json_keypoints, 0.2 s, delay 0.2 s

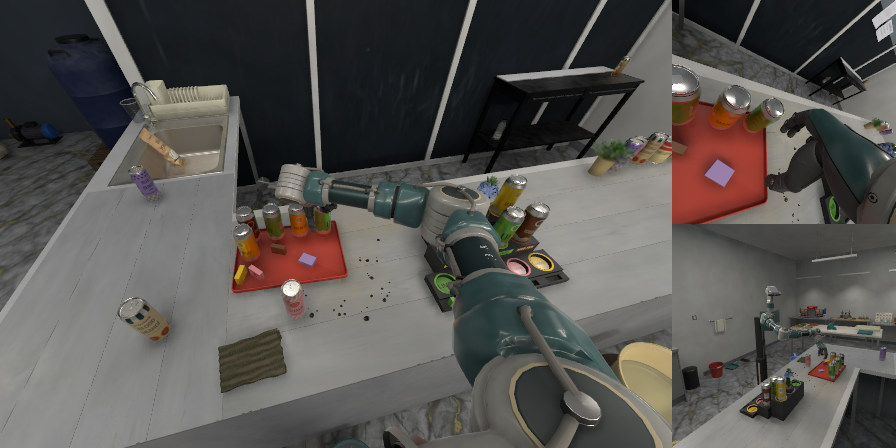R 626 -252 180, -8 -7 -99, 67 -75 0, 69, tips 15 4 124, 24 89 125, 7 89 125, -10 40 66, -21 39 60. Base. Head -28 46. Camera 126 -42 718, 61 -32 -72, -47 -88 0
{"arm": {"points": [635.7, -243.7, 299.7, 596.2, -218.3, 180.5, 655.9, -285.0, 180.2], "thumb": [14.5, 4.4, 124.2], "index": [23.6, 88.8, 125.2], "middle": [6.8, 88.9, 124.8], "ring": [-10.0, 40.3, 66.0], "little": [-21.0, 38.7, 59.7]}, "base": [0.0, 0.0, 0.000], "head": [-0.488, 0.803]}

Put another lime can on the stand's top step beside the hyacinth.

{"arm": {"points": [710.5, -185.6, 302.3, 672.9, -162.1, 182.2, 744.1, -215.7, 182.5], "index": [23.6, 88.9, 125.2], "ring": [-10.1, 40.3, 65.1], "little": [-20.7, 38.6, 59.8]}, "base": [0.0, -0.1, 0.000], "head": [-0.491, 0.803]}
